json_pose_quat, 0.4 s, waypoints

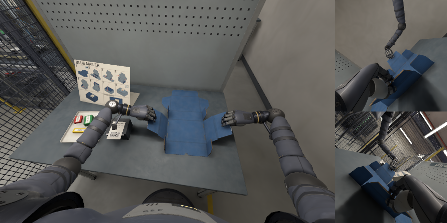R 514 -288 110, 17 53 -83, -12 85 51, 4, tips 15 36 124, 21 57 125, 4 53 126, -13 54 122, -28 55 109. L 514 124 109, 18 -53 -83, 11 85 -52, 2, tips 15 -39 125, 21 -57 125, 4 -55 125, -13 -51 121, -28 -56 109. Base. Head 4 51. Camera 126 6 679, 63 5 -78, 8 -100 0
{"right": {"position": [0.514, -0.288, 0.110], "rotation": [0.100, -0.032, 0.957, 0.272], "gripper": 0.004, "thumb": [0.015, 0.036, 0.124], "index": [0.021, 0.057, 0.125], "middle": [0.004, 0.053, 0.126], "ring": [-0.013, 0.054, 0.122], "little": [-0.028, 0.055, 0.109]}, "left": {"position": [0.514, 0.124, 0.109], "rotation": [0.101, 0.027, 0.956, -0.273], "gripper": 0.002, "thumb": [0.015, -0.039, 0.125], "index": [0.021, -0.057, 0.125], "middle": [0.004, -0.055, 0.125], "ring": [-0.013, -0.051, 0.121], "little": [-0.028, -0.056, 0.109]}, "base": [0.000, 0.000, 0.000], "head": [0.076, 0.889]}

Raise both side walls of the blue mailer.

{"right": {"gripper": 0.000, "thumb": [0.015, 0.039, 0.124], "index": [0.021, 0.052, 0.125], "middle": [0.004, 0.051, 0.125], "ring": [-0.013, 0.049, 0.122], "little": [-0.028, 0.051, 0.109]}, "left": {"position": [0.514, 0.123, 0.109], "gripper": 0.000, "thumb": [0.017, -0.061, 0.116], "index": [0.020, -0.047, 0.122], "middle": [0.004, -0.051, 0.123], "little": [-0.028, -0.054, 0.109]}}
